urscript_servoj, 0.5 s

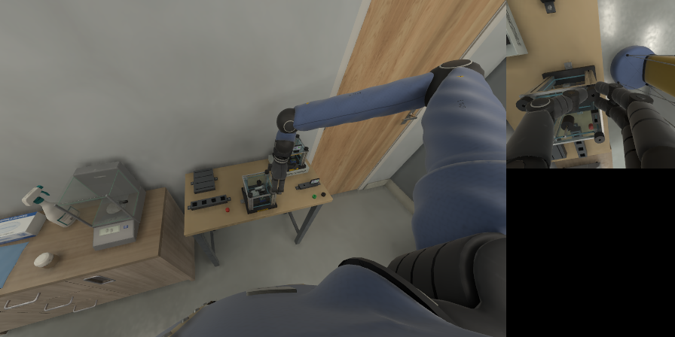R joints 95 50 -115 122 -68 -4 -8, 585 -251 165, -6 8 -99, -98 21 8, 11, tips 0 -17 175, 15 16 178, -15 17 178. Torso joints 896. Base. Head -14 48. Camera 133 -27 860, 65 -16 -75, -25 -97 0
servoj([1.6575, 0.8807, -2.0006, 2.1366, -1.1824, -0.0637, -0.1454])
rq_move(236)
set_thumb([0.000, -0.017, 0.175])
set_index([0.015, 0.016, 0.178])
set_middle([-0.015, 0.017, 0.178])
set_torso([0.896])
set_base([0.000, 0.000, 0.0000])
set_head([-0.2502, 0.8377])

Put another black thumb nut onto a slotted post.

servoj([1.6103, 0.9347, -1.9465, 2.1955, -1.1753, -0.1832, 0.8019])
rq_move(254)
set_thumb([0.000, 0.003, 0.166])
set_index([0.015, 0.000, 0.171])
set_middle([-0.015, -0.003, 0.170])
set_torso([0.895])
set_head([-0.2492, 0.8377])
